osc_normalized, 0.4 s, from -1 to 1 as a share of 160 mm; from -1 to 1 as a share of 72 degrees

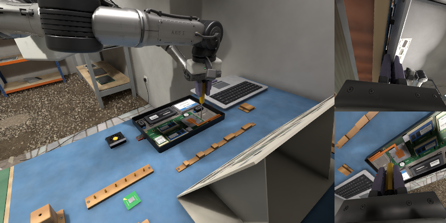R 615 -135 141, 0 0 -100, -90 -44 0, 16. L 639 231 12, 75 -66 0, 0 0 100, 5. Base. Camera 659 -672 406, -26 80 -54, 96 26 -7

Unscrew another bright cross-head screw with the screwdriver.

[-0.002, -0.005, -0.045, 0.001, -0.003, -0.178, 1.00, 0.000, 0.000, 0.000, 0.000, 0.000, 0.000, 1.00, 0.000, 0.000, 0.000]
